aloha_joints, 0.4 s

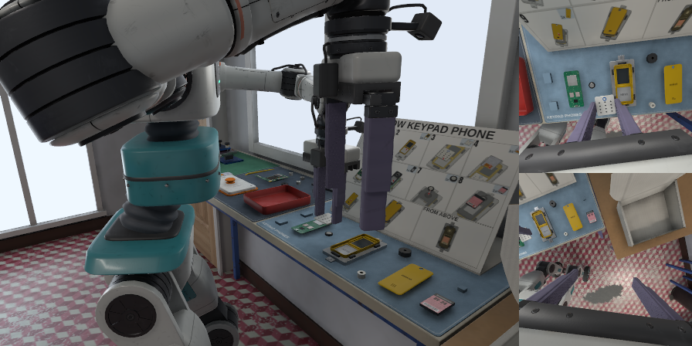R joints 118 89 -95 123 -77 109 -144, 312 -401 1033, 0 0 -100, 0 -100 0, 128. L joints 84 4 -94 92 -96 86 -61, 380 -55 861, -1 1 -100, 51 -86 -1, 43. Torso joints 358. Base. Camera 171 -805 1187, 7 96 -28, 100 -8 -3
[1.460, 0.064, -1.649, 1.608, -1.672, 1.500, -1.057, 0.34, 2.059, 1.556, -1.662, 2.149, -1.342, 1.897, -2.512, 1.00, 0.358, 0.000, 0.000, 0.000]

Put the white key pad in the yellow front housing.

[1.422, -0.096, -1.671, 1.334, -1.697, 1.456, -1.206, 0.31, 2.059, 1.557, -1.662, 2.149, -1.340, 1.897, -2.512, 1.00, 0.358, 0.000, 0.000, 0.000]
